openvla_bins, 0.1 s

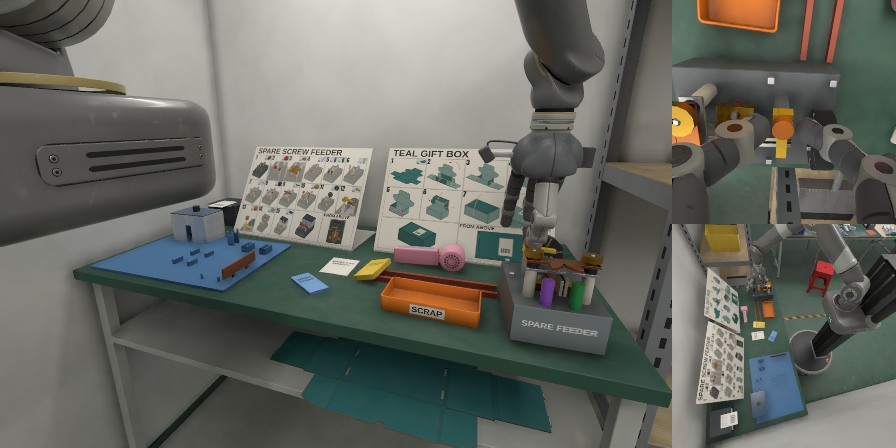R 340 20 602, 0 95 30, 33 -29 90, 20, tips 0 -24 176, 30 96 175, 0 20 178, -30 99 175. Base. Camera 1130, -1 -96 -27

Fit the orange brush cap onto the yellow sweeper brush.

128 125 127 129 127 127 35 128 128 128 128 130 126 128 128 128 128 130 127 128 128 128
